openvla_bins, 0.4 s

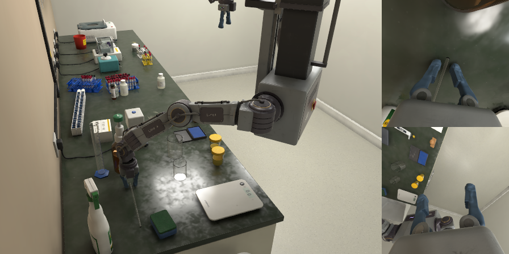R 159 -486 1544, 0 86 51, 49 -45 75, 72. L -244 229 1333, 0 86 51, 95 -15 26, 18. Camera 892, 0 -86 -51

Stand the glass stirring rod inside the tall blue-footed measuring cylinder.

128 128 128 128 128 128 255 128 131 130 128 128 128 32
